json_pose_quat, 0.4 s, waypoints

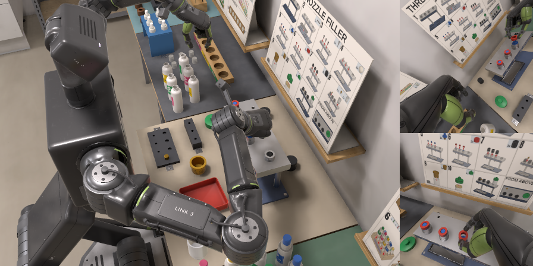R 452 -23 241, -1 49 -87, 100 1 0, 11, tips 16 29 124, 15 65 125, 7 44 65, -10 42 58, -21 41 53. L 392 303 317, 0 0 -100, -94 34 0, 21, tips 16 -22 124, 15 -72 126, 7 -43 74, -10 -41 66, -21 -39 59. Base. Camera 126 -814 1151, 15 66 -74, 96 -27 -5
{"right": {"position": [0.452, -0.023, 0.241], "rotation": [0.182, -0.682, -0.685, -0.178], "gripper": 0.011, "thumb": [0.016, 0.029, 0.124], "index": [0.015, 0.065, 0.125], "middle": [0.007, 0.044, 0.065], "ring": [-0.010, 0.042, 0.058], "little": [-0.021, 0.041, 0.053]}, "left": {"position": [0.392, 0.303, 0.317], "rotation": [0.001, 0.574, -0.819, -0.002], "gripper": 0.021, "thumb": [0.016, -0.022, 0.124], "index": [0.015, -0.072, 0.126], "middle": [0.007, -0.043, 0.074], "ring": [-0.010, -0.041, 0.066], "little": [-0.021, -0.039, 0.059]}, "base": [0.000, 0.000, 0.000]}

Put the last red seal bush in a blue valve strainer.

{"right": {"position": [0.452, -0.024, 0.230], "rotation": [0.184, -0.680, -0.685, -0.187], "gripper": 0.000, "thumb": [0.016, 0.034, 0.123], "index": [0.016, 0.060, 0.124], "middle": [0.007, 0.044, 0.066], "ring": [-0.010, 0.042, 0.059]}, "left": {"position": [0.392, 0.304, 0.316], "thumb": [0.015, -0.022, 0.124], "middle": [0.007, -0.044, 0.074]}}
